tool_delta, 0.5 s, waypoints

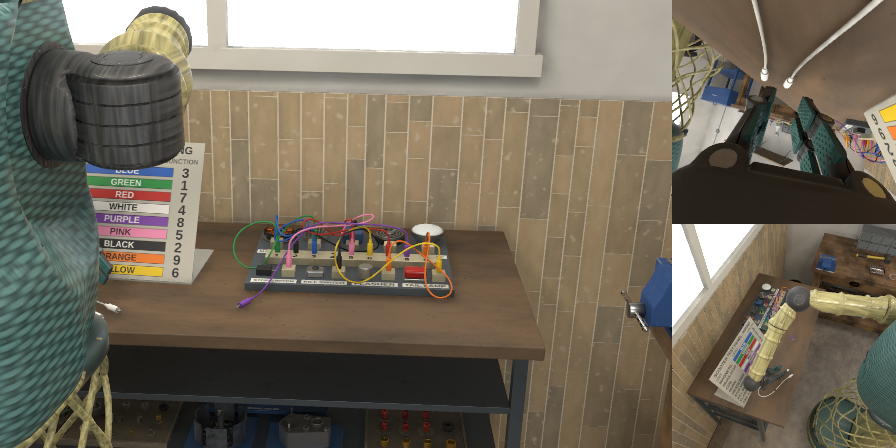R -463 708 1608, 69 53 -50, 58 1 82, 32. Base. Camera 775, 1 35 94, 100 -2 0

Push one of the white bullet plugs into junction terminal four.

R498502527502500502500 B500500500
